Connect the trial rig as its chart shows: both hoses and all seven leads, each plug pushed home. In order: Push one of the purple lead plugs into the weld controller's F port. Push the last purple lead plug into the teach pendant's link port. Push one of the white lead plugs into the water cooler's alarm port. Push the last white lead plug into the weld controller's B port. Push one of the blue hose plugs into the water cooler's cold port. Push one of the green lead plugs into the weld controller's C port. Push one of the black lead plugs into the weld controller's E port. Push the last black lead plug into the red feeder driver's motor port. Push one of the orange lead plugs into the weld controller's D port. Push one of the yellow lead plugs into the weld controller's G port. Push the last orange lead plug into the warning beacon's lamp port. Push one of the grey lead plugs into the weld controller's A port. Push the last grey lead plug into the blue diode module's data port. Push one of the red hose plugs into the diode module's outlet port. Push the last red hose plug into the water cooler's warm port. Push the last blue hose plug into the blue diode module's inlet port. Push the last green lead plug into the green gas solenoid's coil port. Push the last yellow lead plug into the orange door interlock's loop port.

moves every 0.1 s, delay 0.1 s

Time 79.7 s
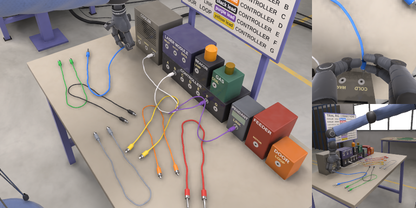C545 R459709559507600505441500581005t500484659i515507661m485514660e466585453

hold
hold
R499499500t500513493i500488493m500489495
R501500501499501500500
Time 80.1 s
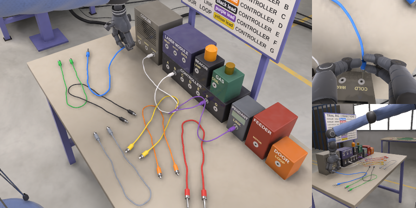C545 R459709559507600505441500581005t500484659i515507661m485514660e466585453

R503500502499501501500
R503500502500501501500t500514492i500487493m500489494
R503500502500502500500
R502500502
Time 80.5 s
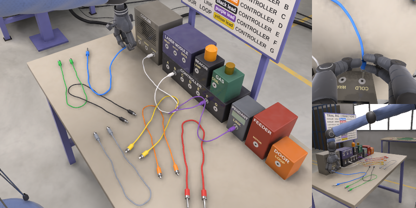C545 R461710560506600504443500582004t500484659i515507662m485514661e465586455

R502500502499501500500
R503500502
R503499502500500500500
R503498502
